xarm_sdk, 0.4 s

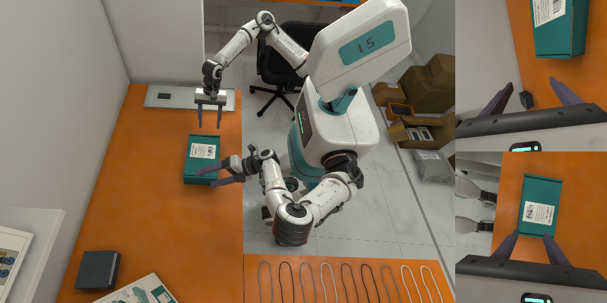R 500 -99 916, 4 25 -97, 100 -2 3, 67. L 499 171 920, 85 4 -53, -53 0 -85, 100. Base. Camera 461 603 1793, -4 -54 -84, -100 -1 5
right.set_servo_cartesian([500.0, -99.2, 916.1, 178.1, -14.5, 89.2])
right.set_gripper_position(444)
left.set_servo_cartesian([498.5, 171.5, 920.2, -122.1, 1.1, -87.9])
left.set_gripper_position(662)
base.move(0.0, 0.0, 0.0)

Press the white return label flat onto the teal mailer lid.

right.set_servo_cartesian([504.9, -151.0, 945.2, 178.0, -17.8, 89.4])
right.set_gripper_position(678)
left.set_servo_cartesian([498.4, 171.5, 920.7, -122.0, 1.2, -87.9])
base.move(-0.1, -0.1, 0.0)
